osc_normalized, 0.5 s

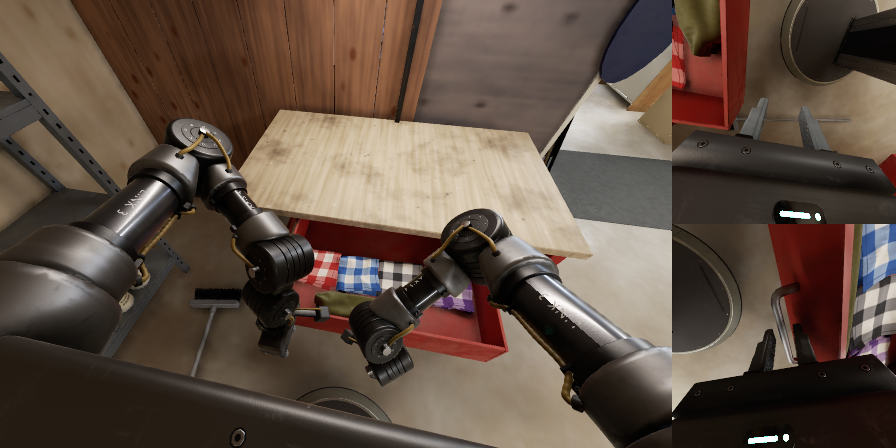R 325 -63 724, 34 0 -94, 94 0 34, 26. L 269 155 839, -6 0 -100, -100 0 6, 44. Base. Camera 126 14 1458, 63 12 -77, 18 -98 0

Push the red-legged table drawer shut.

[-0.001, 0.000, 0.004, 0.000, 0.000, 0.000, 1.00, 0.000, 0.000, 0.000, 0.000, 0.000, 0.000, 0.21, 0.000, 0.000, 0.000]
